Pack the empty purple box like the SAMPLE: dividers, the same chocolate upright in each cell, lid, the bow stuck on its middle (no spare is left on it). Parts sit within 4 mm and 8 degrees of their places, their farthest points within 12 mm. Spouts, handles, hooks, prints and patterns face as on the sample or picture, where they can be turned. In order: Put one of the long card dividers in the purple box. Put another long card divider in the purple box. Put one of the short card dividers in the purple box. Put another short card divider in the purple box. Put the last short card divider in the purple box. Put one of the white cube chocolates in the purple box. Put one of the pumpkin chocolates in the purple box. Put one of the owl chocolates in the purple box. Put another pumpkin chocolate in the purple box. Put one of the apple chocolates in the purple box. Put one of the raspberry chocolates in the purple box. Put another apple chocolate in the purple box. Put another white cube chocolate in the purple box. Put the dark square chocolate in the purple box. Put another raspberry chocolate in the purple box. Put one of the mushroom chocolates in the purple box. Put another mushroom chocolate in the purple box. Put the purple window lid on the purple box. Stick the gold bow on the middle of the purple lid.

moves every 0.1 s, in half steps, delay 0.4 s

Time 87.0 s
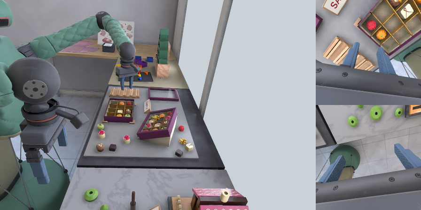C530 R446598336500600500506500400110e332554282 L467624503500600500417500444040e408552615

L441498613e404540577
L443500607e406542567
L448498596e414542557
L462500569e440534537
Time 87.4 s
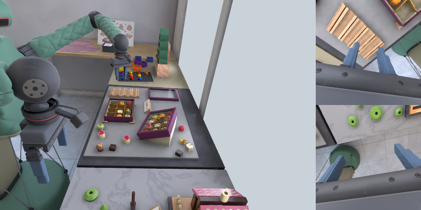C530 R446598336500600500506500400110e332554282 L455621526500600500417500444040e389556633

L476498543e466520521
L490498520
hold
hold
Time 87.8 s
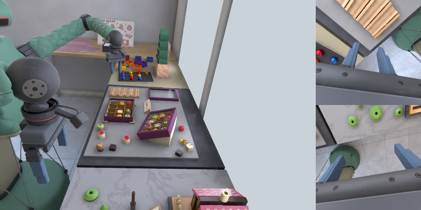C530 R446598336500600500506500400110e332554281 L444621547500600500417500444040e368565649

hold
hold
hold
R496498502
